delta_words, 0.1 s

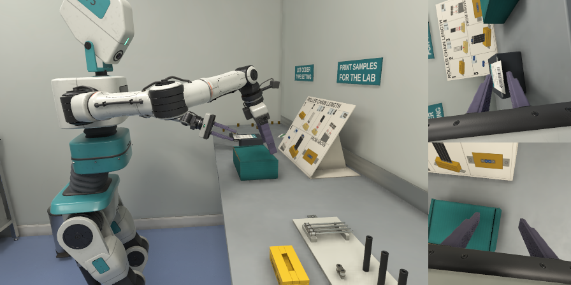R 185 248 924, 33 93 18, 7 17 -98, 88. L 82 304 1338, 91 33 -24, -34 94 -1, 32. Base. Camera 389, -1 24 97, 100 4 0

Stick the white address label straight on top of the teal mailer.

R right 0 L right 5 up 1 near 1 tipaway 0 B500500500
